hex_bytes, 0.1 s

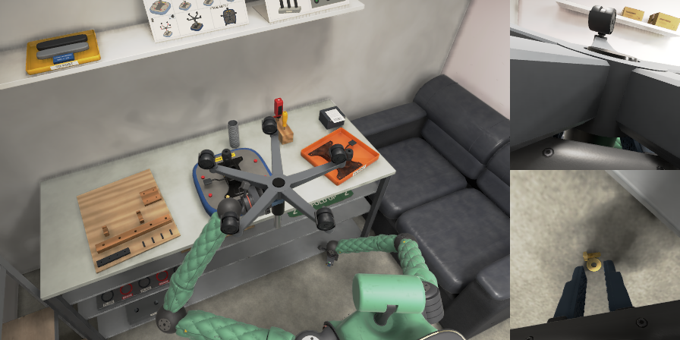R 449 2229 1166, 1 100 0, 30 0 95, 22. L 78 1016 819, 94 -7 34, 34 0 -94, 49. Base. Camera 2251, -2 74 67, 100 3 0

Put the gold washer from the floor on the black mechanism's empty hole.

801804819800800800CC4800800800800800800A3F800800800
